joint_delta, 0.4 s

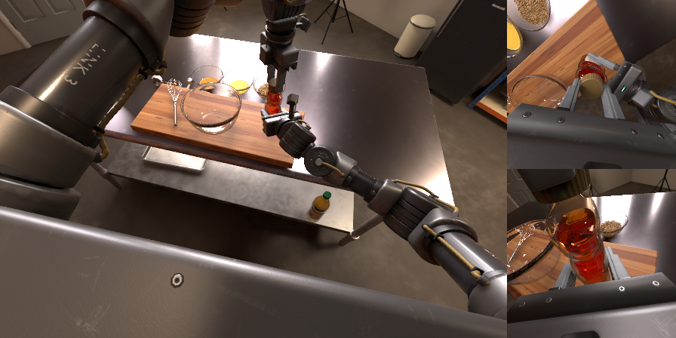R joints 45 10 -72 85 10 -44 -132, 664 68 134, 82 44 -38, 47 -88 -1, 47. L joints 106 -9 -126 45 -73 38 93, 655 65 251, 0 0 -100, -78 -62 0, 38. Torso joints 877. Camera 118 14 667, 51 11 -86, 21 -98 0

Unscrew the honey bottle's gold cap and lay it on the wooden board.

R501500497503505497495493 L490504538483465474988490
